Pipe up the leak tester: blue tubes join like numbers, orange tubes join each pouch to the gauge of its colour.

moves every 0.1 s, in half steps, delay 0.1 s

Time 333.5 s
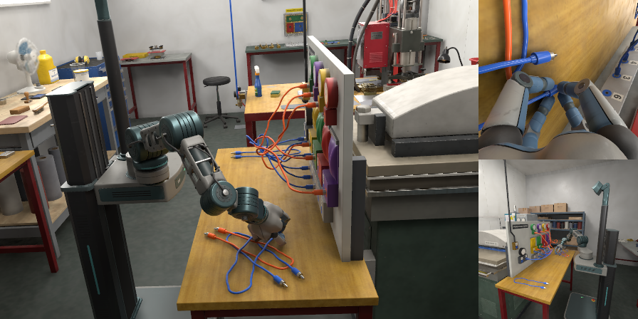C521 R516674545534570563586449510015t500477656i510500659m500512659r478500656e455585530

Rt500517491i469500477m500469477r527500484
R501502502t500529481i455500456m500455457r543500467
Rt500530480i454500453m500454454r544500464
R501500502t500524486i460500464m500460464r537500473
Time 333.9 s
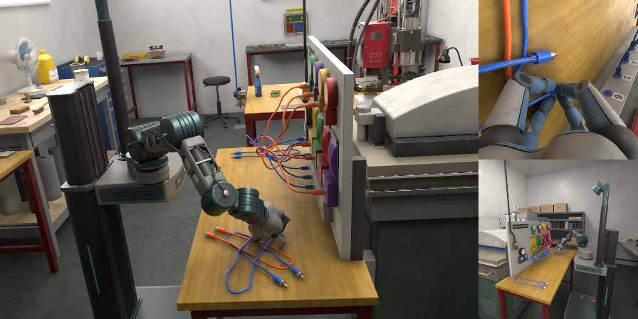C521 R517674545533570564586450510009t500480654i507500657m500509657r481500655e455585530

Rt500520489i464500469m500464469r533500477
R501498502500502500500
R499490503500508500500
R499478504498518501500
R500466508498530501500
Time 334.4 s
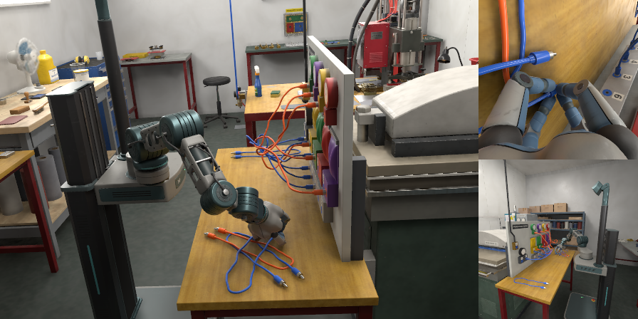C521 R517673545535570563586450508010t500480654i507500657m500509657r481500655e455583531

R505460515498540501500t500522487i462500466m500461467r536500475e465426536
R506462519496548501500t500520489i464500469m500463470r533500477e464422547
R509466522497552503500t500522488i462500467m500461467r536500475
R512470524497554503500t500525485i458500461m500458461r540500470
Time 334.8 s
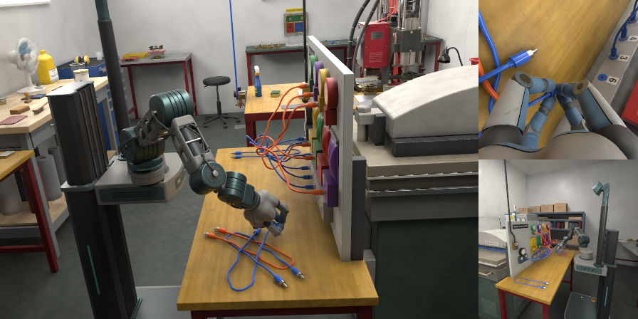C521 R518666547550571550585450485010t500480654i507500657m500509657r481500655e448569538

R517478526498554501500t500528482i455500454m500455455r543500464
R521482527499554498500t500529480i454500451m500453452r545500461
R527486527501554497500
R544492526501552496500
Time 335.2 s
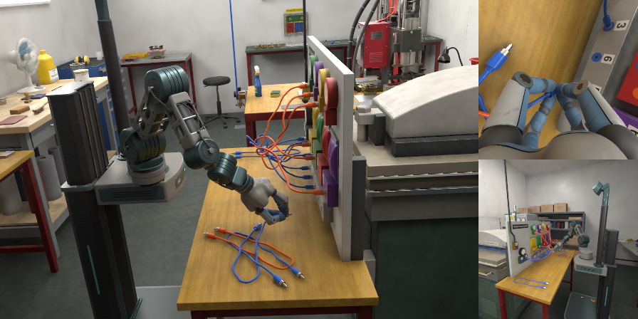C521 R522661552565572526573450454009t500481654i507500657m500509657r481500655e446556551

R560496523500550494500
R568500517500540494500
R568504510501528496500
R553506502500516500500
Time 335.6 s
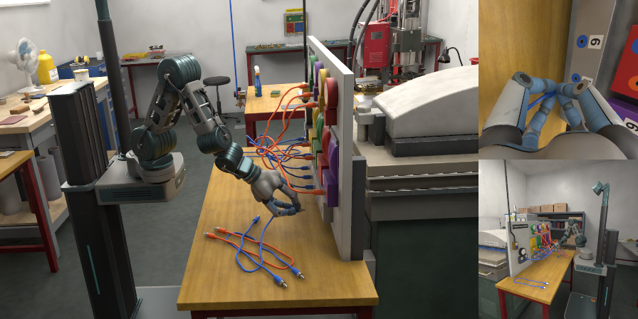C521 R533660556573569502551448432009t500481654i507500657m500509657r481500655e455552564

R536506501500508500500
R518502498500504500500t500527483i456500455m500455456r543500465
Rt500522487i461500464m500460464r537500472
Rt500519490i464500470m500464470r533500477
